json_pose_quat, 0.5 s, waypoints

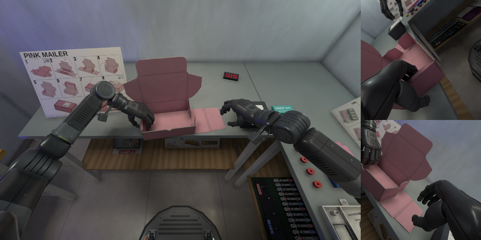R 464 -186 907, 33 28 -90, 78 46 42, 34, tips 15 22 124, 21 71 125, 4 72 125, -13 73 122, -27 75 109. L 496 169 811, 0 -5 -100, -1 100 -5, 36, tips 15 -21 124, 21 -72 126, 4 -72 125, -12 -72 121, -27 -75 109. Base. Head 0 50. Camera 88 -1 1378, 61 0 -79, 0 -100 0
{"right": {"position": [0.464, -0.186, 0.907], "rotation": [0.077, 0.479, 0.850, 0.205], "gripper": 0.034, "thumb": [0.015, 0.022, 0.124], "index": [0.021, 0.071, 0.125], "middle": [0.004, 0.072, 0.125], "ring": [-0.013, 0.073, 0.122], "little": [-0.027, 0.075, 0.109]}, "left": {"position": [0.496, 0.169, 0.811], "rotation": [0.002, 0.003, -1.000, 0.023], "gripper": 0.036, "thumb": [0.015, -0.021, 0.124], "index": [0.021, -0.072, 0.126], "middle": [0.004, -0.072, 0.125], "ring": [-0.012, -0.072, 0.121], "little": [-0.027, -0.075, 0.109]}, "base": [0.000, 0.000, 0.000], "head": [-0.002, 0.871]}

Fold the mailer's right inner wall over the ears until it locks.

{"right": {"position": [0.504, -0.176, 0.877], "gripper": 0.036, "thumb": [0.015, 0.021, 0.124], "index": [0.021, 0.072, 0.125], "little": [-0.027, 0.074, 0.109]}, "left": {"position": [0.501, 0.159, 0.871], "rotation": [-0.012, 0.060, -0.998, 0.018], "index": [0.020, -0.072, 0.126], "ring": [-0.012, -0.073, 0.121], "little": [-0.027, -0.074, 0.109]}, "head": [-0.005, 0.870]}
